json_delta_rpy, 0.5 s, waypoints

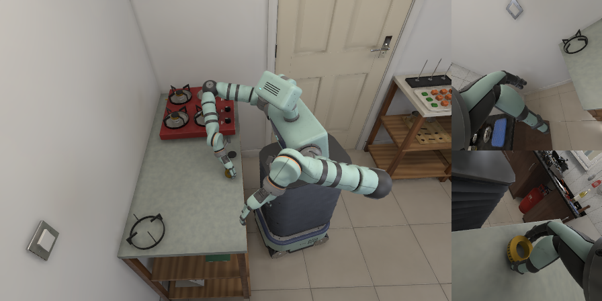R 388 -31 18, 0 0 -100, -26 96 0, 48, tips 13 9 105, 20 70 105, 5 70 105. L 400 428 384, 0 0 -100, -97 -25 0, 81, tips 13 10 103, 18 -89 104, 3 -90 105. Base. Camera 530 816 1118, -11 -67 -73, -96 26 -9

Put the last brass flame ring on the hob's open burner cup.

{"right": {"position": {"x": 2.4, "y": -3.8, "z": 75.0}, "rotation": {"roll": -0.1, "pitch": 0.1, "yaw": -6.5}, "grip": 0.42, "thumb": {"thumb_x": 1.3, "thumb_y": 24.7, "thumb_z": -4.5}, "index": {"index_x": -1.4, "index_y": -13.5, "index_z": -1.9}, "middle": {"middle_x": 0.0, "middle_y": -13.5, "middle_z": -3.0}}, "left": {"position": {"x": -0.2, "y": 0.2, "z": 0.1}, "rotation": {"roll": 0.1, "pitch": 0.0, "yaw": 0.0}}, "base": {"forward": 0.1, "left": 0.0, "turn_left": 0.0}}
